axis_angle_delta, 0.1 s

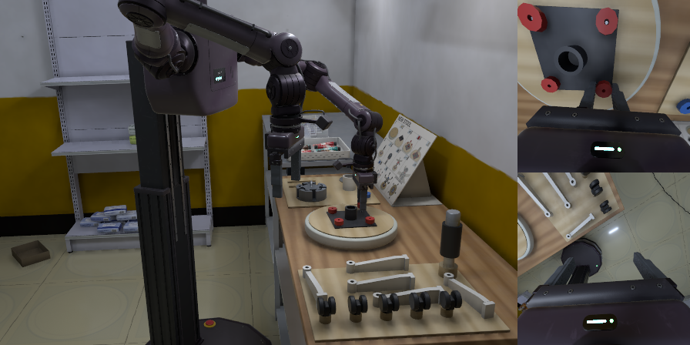R 443 -321 337, 0 0 -100, 0 -100 0, 110. L 497 268 76, 0 0 -100, -40 92 0, 28. Base. Camera 798 -1302 693, -38 88 -30, 92 39 -3

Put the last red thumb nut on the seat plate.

right position: 0.0 0.0 0.0; rotation: -0.26 -0.96 -0.04 0.1
left position: 0.0 0.0 -0.5; rotation: 0.70 -0.68 -0.21 0.1; gripper: 0.0
base: 0.0 0.0 0.0
